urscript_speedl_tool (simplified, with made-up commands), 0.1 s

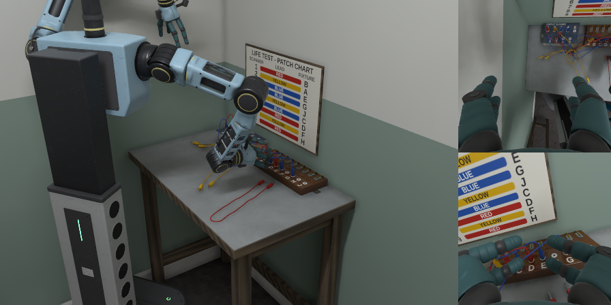R 135 721 1532, 84 8 54, 51 26 -82, 30, tips 19 -23 109, 19 23 109, -19 23 109, -19 -23 109. L -221 353 1785, 9 96 27, 59 17 -79, 112, tips 19 66 131, 19 -66 131, -19 -66 131, -19 66 131. Base. Camera 853, -1 43 90, 100 2 0

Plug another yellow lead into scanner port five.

right: speedl(in_tool([-0.067, -0.180, -0.100, -0.07, -0.23, 1.91]), a=5)
right: rq_move(185)
right: set_thumb([0.000, 0.000, 0.000])
right: set_index([0.000, 0.000, 0.000])
right: set_middle([0.000, 0.000, 0.000])
right: set_ring([0.000, 0.000, 0.000])
left: speedl(in_tool([0.000, 0.000, 0.000, 0.00, 0.00, 0.00]), a=5)
left: rq_move(0)
left: set_thumb([0.000, 0.000, 0.000])
left: set_index([0.000, 0.000, 0.000])
left: set_middle([0.000, 0.000, 0.000])
left: set_ring([0.000, 0.000, 0.000])
set_base([0.000, 0.000, 0.00])
